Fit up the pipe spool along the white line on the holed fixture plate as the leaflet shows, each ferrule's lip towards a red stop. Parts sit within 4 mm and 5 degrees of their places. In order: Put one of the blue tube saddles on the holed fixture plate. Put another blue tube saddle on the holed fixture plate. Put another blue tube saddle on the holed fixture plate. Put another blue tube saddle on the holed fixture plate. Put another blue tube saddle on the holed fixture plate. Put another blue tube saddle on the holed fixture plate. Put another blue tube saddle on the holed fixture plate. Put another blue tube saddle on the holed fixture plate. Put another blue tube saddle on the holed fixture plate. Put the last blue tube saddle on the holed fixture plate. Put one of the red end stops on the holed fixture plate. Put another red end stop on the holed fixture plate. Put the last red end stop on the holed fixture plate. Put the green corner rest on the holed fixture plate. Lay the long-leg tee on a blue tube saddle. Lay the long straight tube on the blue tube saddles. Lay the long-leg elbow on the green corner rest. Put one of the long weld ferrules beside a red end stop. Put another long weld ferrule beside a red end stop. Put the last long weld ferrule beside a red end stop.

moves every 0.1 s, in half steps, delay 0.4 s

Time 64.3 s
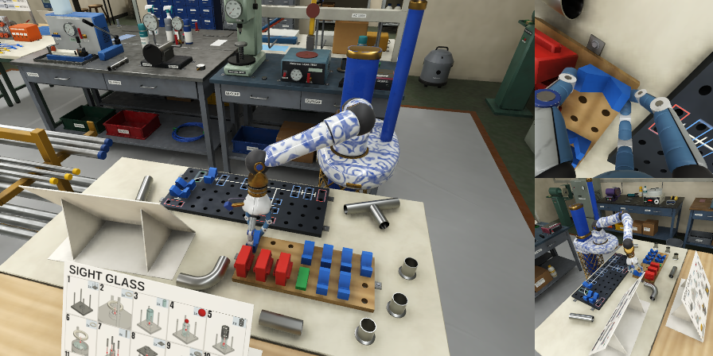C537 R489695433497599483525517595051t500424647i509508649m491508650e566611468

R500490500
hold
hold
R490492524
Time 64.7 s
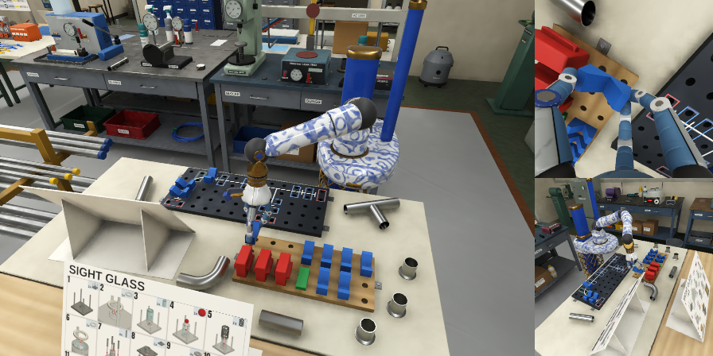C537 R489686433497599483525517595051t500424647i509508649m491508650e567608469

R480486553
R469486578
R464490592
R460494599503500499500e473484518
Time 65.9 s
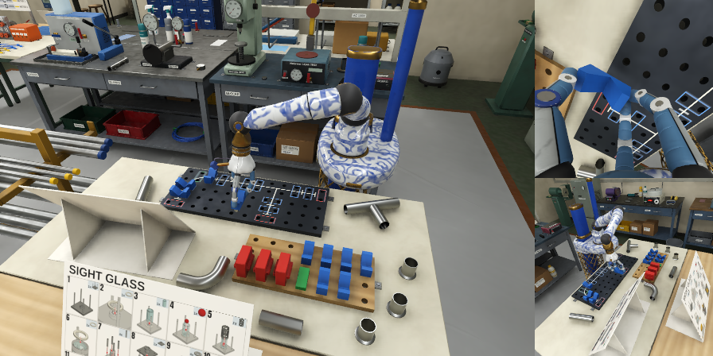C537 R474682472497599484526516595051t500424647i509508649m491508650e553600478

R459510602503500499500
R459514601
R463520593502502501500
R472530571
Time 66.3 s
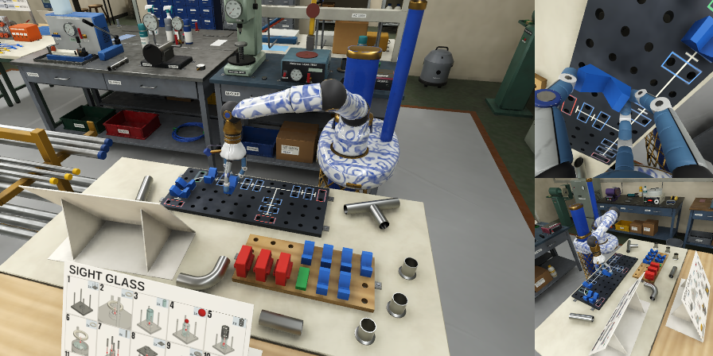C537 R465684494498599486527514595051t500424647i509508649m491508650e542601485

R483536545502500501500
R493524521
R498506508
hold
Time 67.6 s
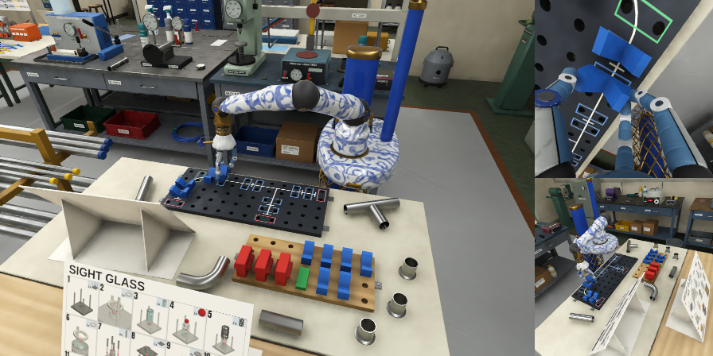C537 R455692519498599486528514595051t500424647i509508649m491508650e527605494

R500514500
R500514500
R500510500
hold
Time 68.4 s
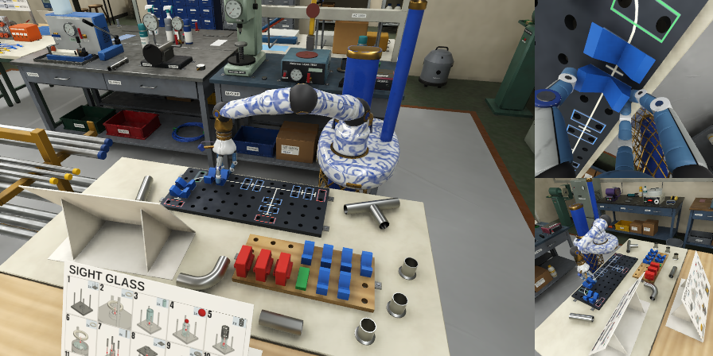C537 R456697519498599485528515595051t500424647i509508649m491508650e526608494

Rt500502502i508503500m489503500
Rt500495499i502501501m495501501
Rt500490496i498499501m502500501
Rt500484493i496498501m506498501
Rt500495498m510498501
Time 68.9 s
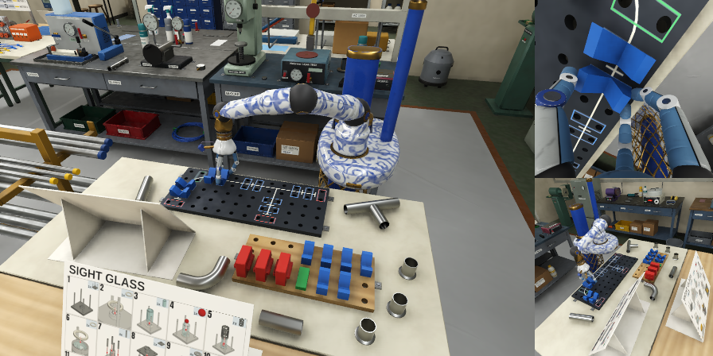C537 R455697519497599485529515595062t500423648i517511647m484512648e526608494

Rt500504501i498499500m510499500
Rt500508503m511500500
Ri499500500
Rm501501499
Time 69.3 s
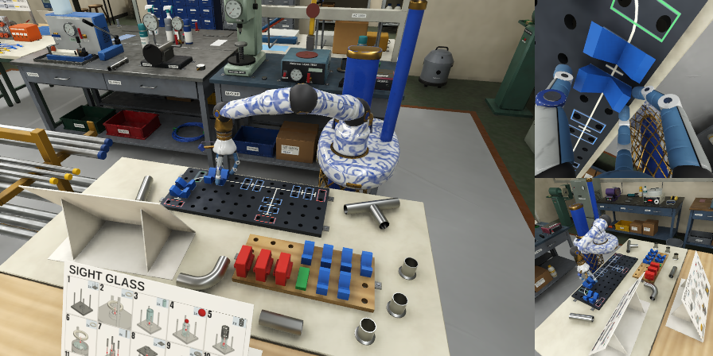C537 R456697519498599485529515595071t500409643i517511649m483511649e526608494

R500498500t500501500m493502499
R500474500m490501500
R505446496t500502500i501500499m490501499
R524442472499500497500t500501500i502500499m494500499
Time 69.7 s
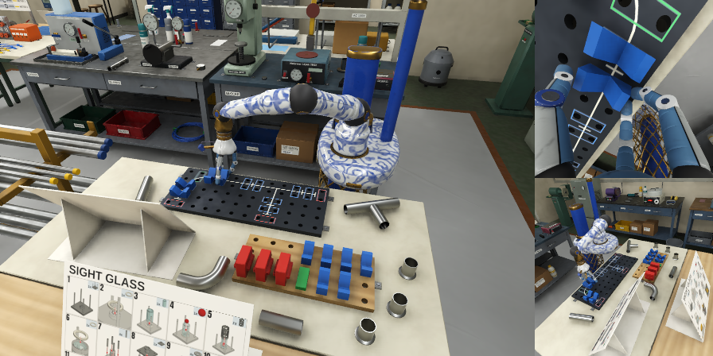C537 R456697519498599485529515595060t500416646i515511649m493510650e526608494

R543454443m498500498e552470468
R557468424i502500499e565476457
R567482413500498496500i502500499
R571490410501498494500
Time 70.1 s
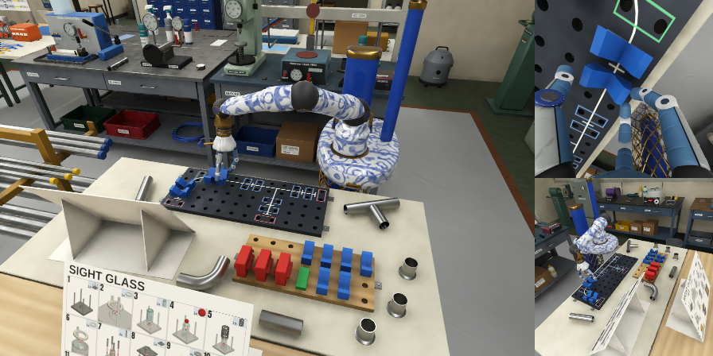C537 R456690518497599485529515595064t500418646i515510648m483511649e530603493

R568492411501498494500
R570494412
R571494410501498494500e569494470
R571496410499498493500e566498473
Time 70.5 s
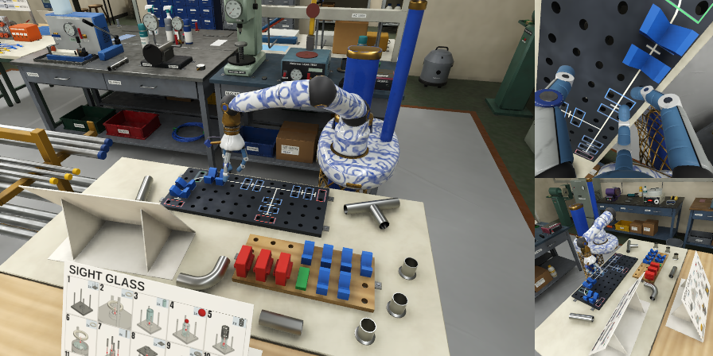C537 R469684501500599485528514595065t500419646i517510647m482511647e545598484

R568498411499498493500e564498477
R568498411e561498482
R568498411500500496500e560502484
R570500412499498493500e557504486
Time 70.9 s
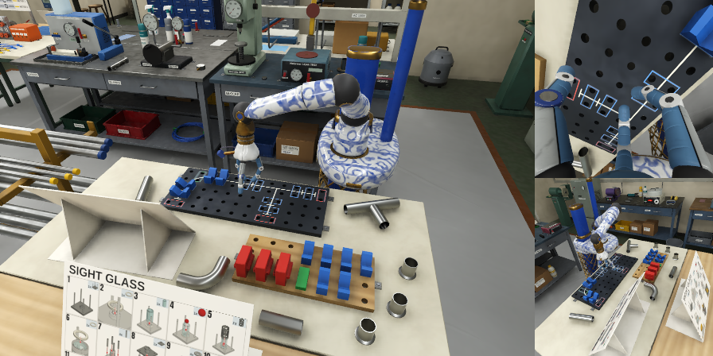C537 R484683483504599486528512595066t500419646i518510647m482511647e560596478

R570500412499498493500
R571500410
R570502412500498496500
R568504411501498494500
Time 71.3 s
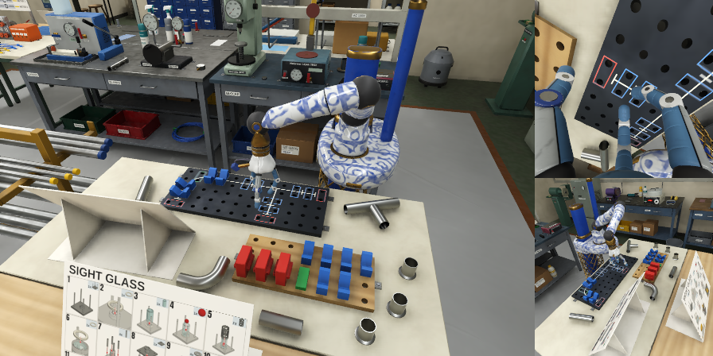C537 R499683464507599487528511595066t500419646i518510647m482511647e573596474

R568504411498498495500e538518488
R568506411498500495500
R565510417
R550520433499500497500
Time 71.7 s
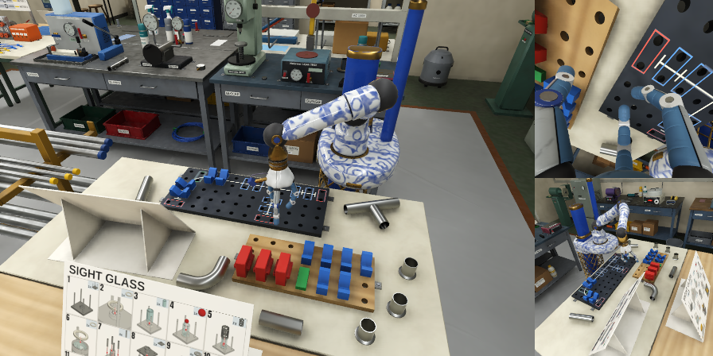C537 R514683445511599487527509596066t500419646i518510647m482511647e583598472

R535524455
R518518478
hold
hold
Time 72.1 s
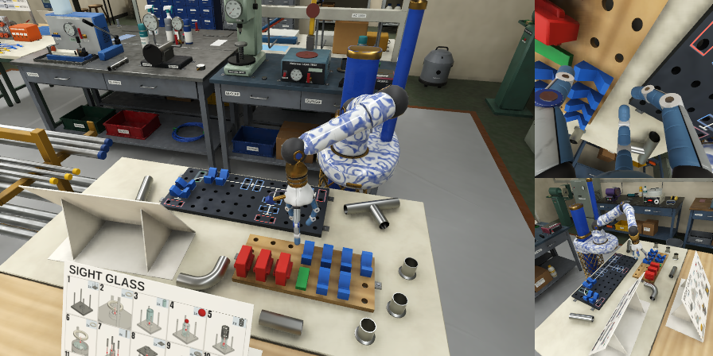C537 R528685427514598488527508596066t500419646i518510647m482511647e590602470

hold
hold
hold
hold
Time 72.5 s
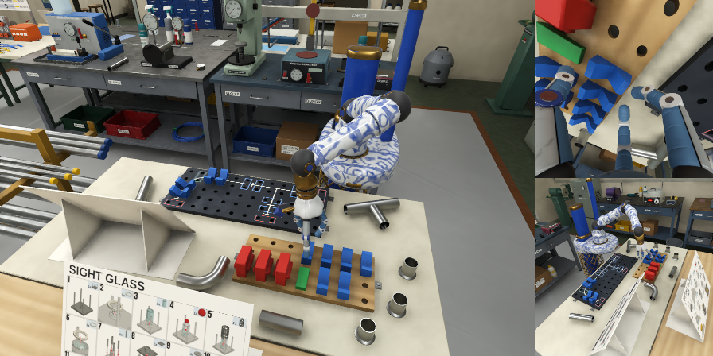C537 R531688422514598487527509596066t500419646i518510647m482511647e590604469

R497498501
hold
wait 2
R500506500501498498500
R500514500500498496500
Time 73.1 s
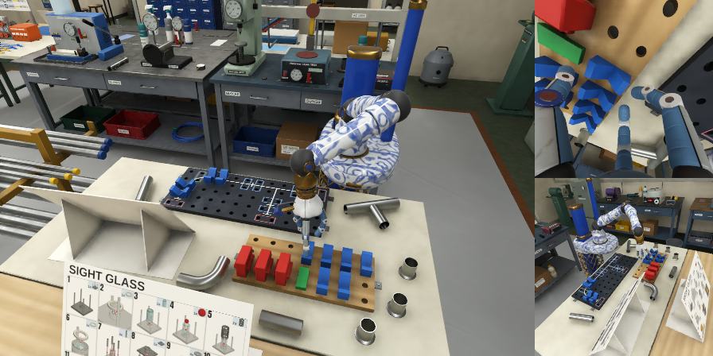C537 R531688422514598487527509596066t500419646i518510647m482511647e590604469

R500520500499500497500
R500524500
R501524498
R499524497e500518491
R500522500
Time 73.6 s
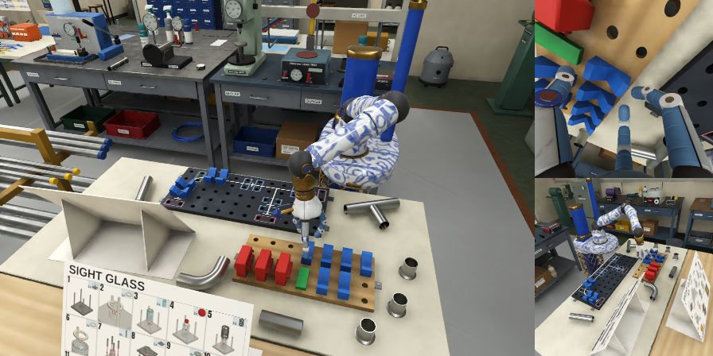C537 R531691422516598487526508596066t500419646i518510647m482511647e589605468

R500518500
hold
Rt500498500
Rt500495499
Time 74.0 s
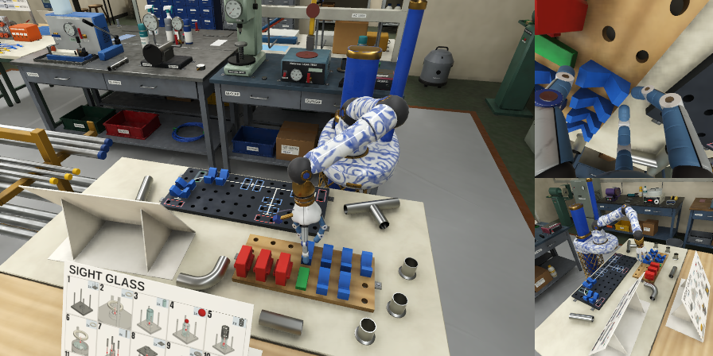C537 R531696422516598487526508596066t500419646i518510647m482511647e589608467

Rt500498500
R500500500t500509501i492495501m508495500
Rt500509501
Rt500510500i492495499m508495499
Rt500510499i491494498m506496499
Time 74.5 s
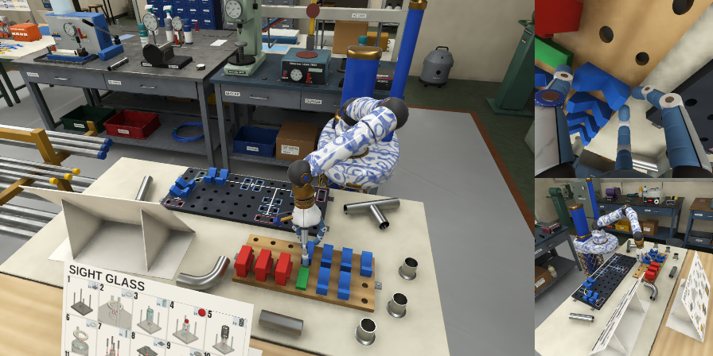C537 R531697422516598487526509596069t500414646i518510647m482511647e589608467

Rt500511499i489492496m507494498
Rt500515500m508492497
Rt500515503m509490495
Rt500515506m509488493
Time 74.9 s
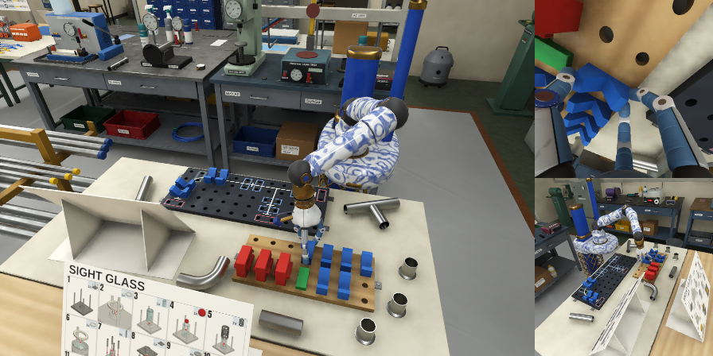C537 R531697422516598487526509596053t500423645i511508648m489508648e589608467

Rt500512506m508486492
hold
hold
hold
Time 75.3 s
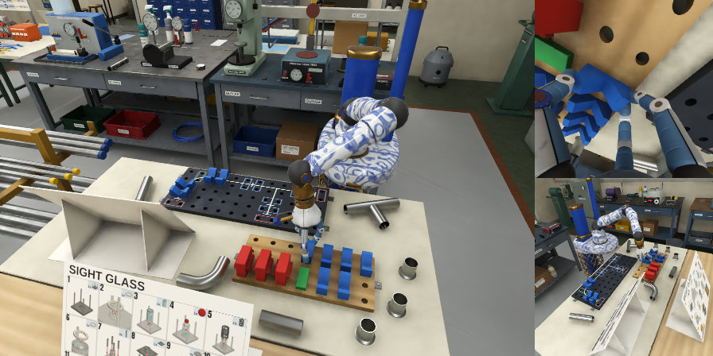C537 R531697422516598487526509596049t500425645i507508648m491507648e589608467

R500490500
R500476500
R500460500
R499454502
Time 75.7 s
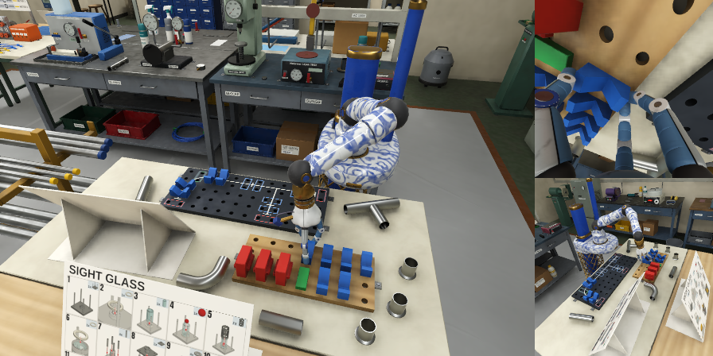C537 R531697422516598487526508596049t500423646i506507648m492506647e589608467

R499468502
R500488500
hold
hold
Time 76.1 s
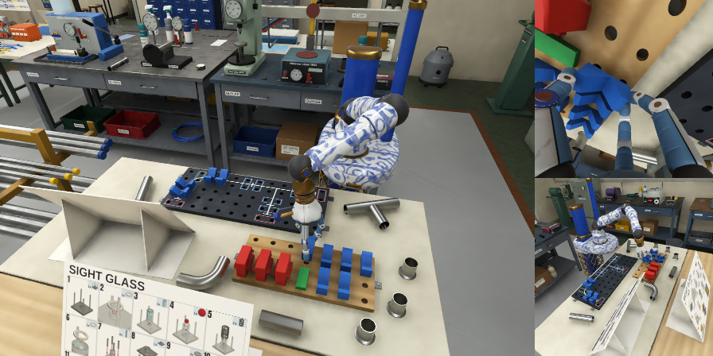C537 R531690422516598487526509596048t500423646i506507648m492506647e589605468

R486490518501486503500
R472484533500474504500
R464484540500466504500e482492504
R463490542502464505500
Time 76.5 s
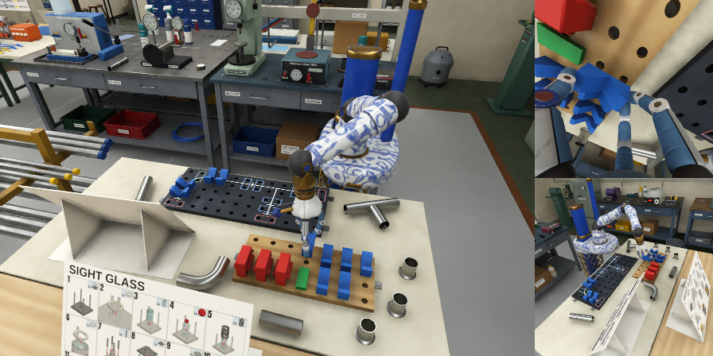C537 R531688422516598487526508596048t500423646i506507648m492506647e589604469

R466492539502464505500
R466494539503464504500
R467496537503462504500
R469498534503462504500
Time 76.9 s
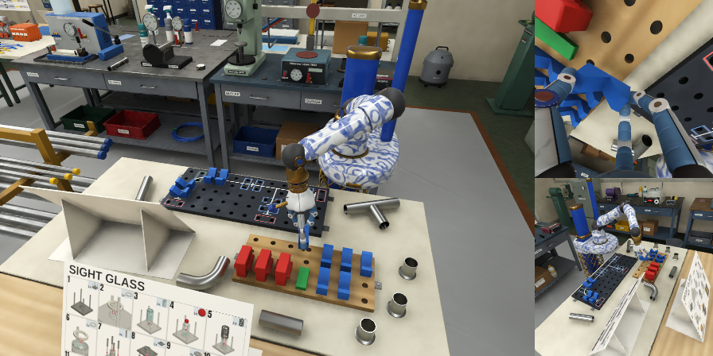C537 R524686430515598491503509600048t500423646i506507648m492506647e586602470

R471498535503462504500
R469498534501464503500
R470498532501464503500
R470498532503464504500
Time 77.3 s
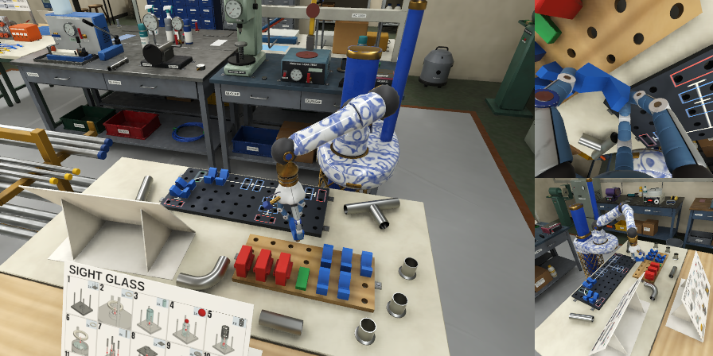C537 R517685438514599496476507597048t500423646i506507648m492506647e581600471

R472498533504462502500e481502502
R472500533502462501500e479502501
R469502534502464501500
R469500534503464499500
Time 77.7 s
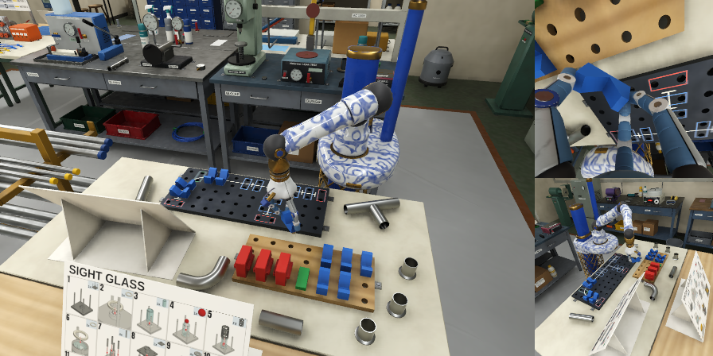C537 R511685445513599501450506587048t500423646i506507648m492506647e576599472

R469502534503462499500
R469502534503462499500
R470504536503464499500
R467504537503464499500
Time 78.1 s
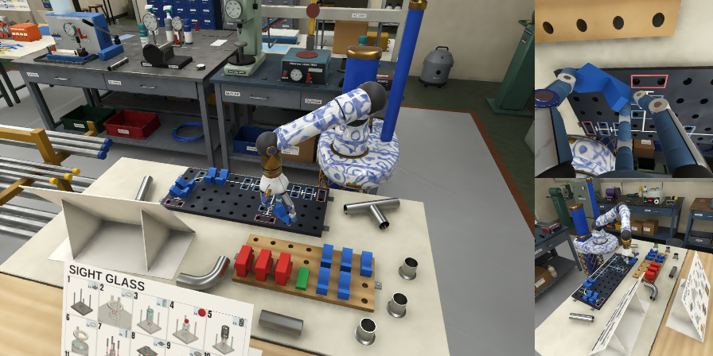C537 R505685452512599505429505570048t500423646i506507648m492506647e571599473

R464506540504464497500
R466510541504464497500
R470520536504470497500
R476528528503476499500e479516496
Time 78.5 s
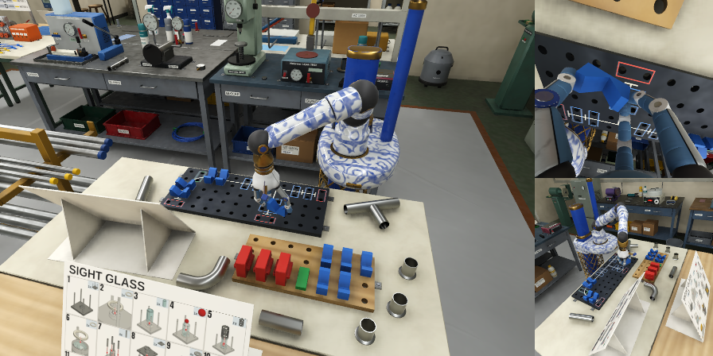C537 R498686460510599510412505548048t500423646i506507648m492506647e566598475

R486520515
R495506504500496500500
hold
hold
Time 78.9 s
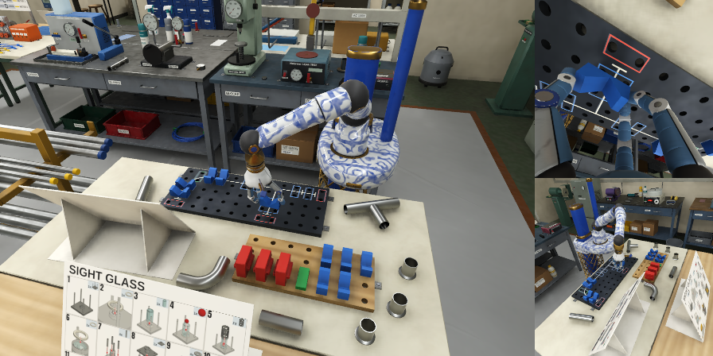C537 R491690468510599514404506527048t500423646i506507648m492506647e560600475

R500502500501500498500
R500506500500498496500
R500510500
R500514500
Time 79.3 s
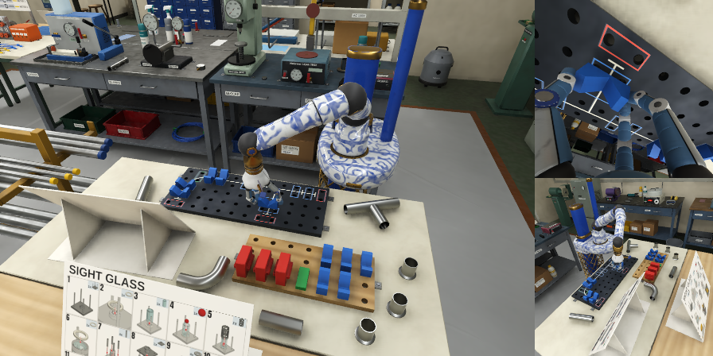C537 R491691468509599514403506525048t500423646i506507648m492506647e560600475

R502516501
R500516500
R500514500
R500510500
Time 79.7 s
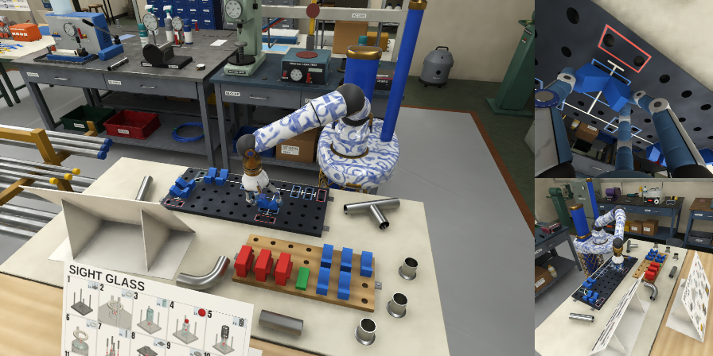C537 R491693468511598514403507524048t500423646i506507648m492506647e558602475

R500506500
hold
hold
Rt500497500i508505500m491505500
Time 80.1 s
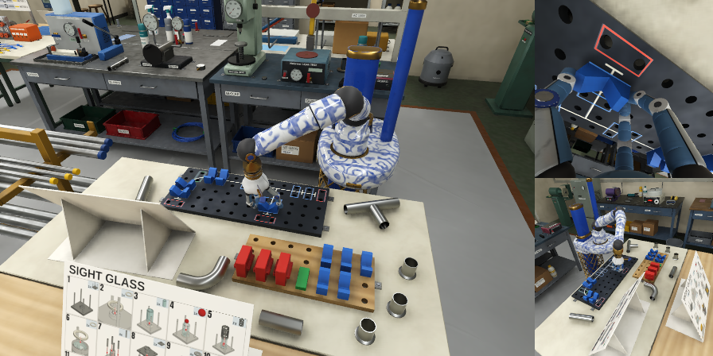C537 R491697468511598514403507524048t500423646i506507648m492506647e558603474

Rt500501503i508504500m492504500
Rt500504503i508504499m492504499
Rt500504503i509504500m491505500
Rt500498501i503502501m497502501
Rt500493498i501500501m500500501
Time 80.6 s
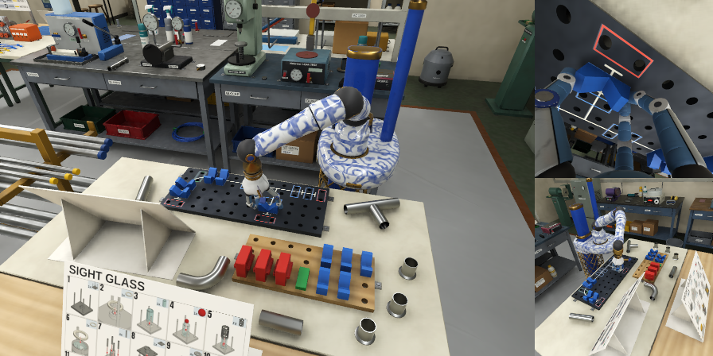C537 R491697468511598514403508524054t500421646i508509647m489508647e557603474

Rt500484493i498499501
Rt500482490m502499500
Rt500498498i500499500
Rt500509504i502499499m500499500
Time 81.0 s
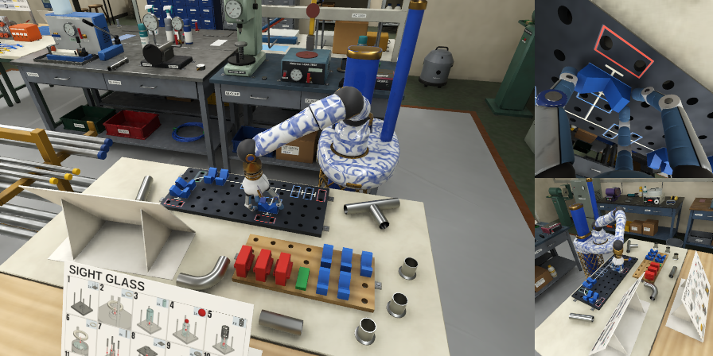C537 R491697468511598514403508524067t500420648i517513648m481512647e557603474

Rt500512505m499499499
Ri502499499
R500494500t500503501
R500472500
